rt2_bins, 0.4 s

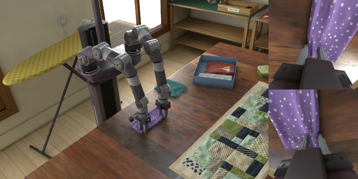R 467 -94 14, -3 -1 -100, 99 10 -3, 34. L 453 97 14, -3 0 -100, -99 -10 3, 34. Base. Camera 1502 -876 1214, -67 48 -56, 63 77 -9

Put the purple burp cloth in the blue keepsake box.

0 124 127 128 128 128 128 180 125 128 128 128 128 128 184 128 128 128
